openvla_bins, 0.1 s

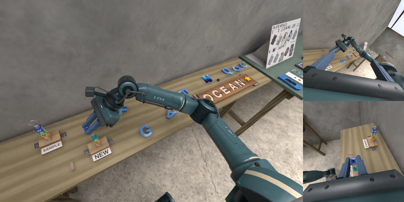R -225 96 508, -70 68 19, -53 -69 50, 19. L -245 175 210, 49 -60 63, 84 15 -52, 110. Base. Camera 632, 9 -63 -77

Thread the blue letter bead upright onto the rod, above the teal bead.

130 129 129 128 128 128 26 128 128 128 128 128 128 255 128 128 128
